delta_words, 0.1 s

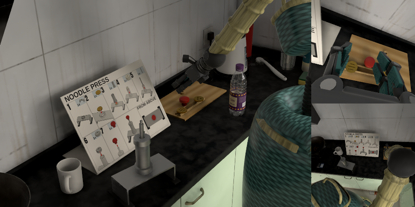R 89 821 1675, -50 72 49, 64 -9 77, 62. Base. Camera 1770, -1 48 88, 100 3 0

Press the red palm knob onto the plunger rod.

R right 12 down 26 away 38 cw 8 tipleft 4 B500500500
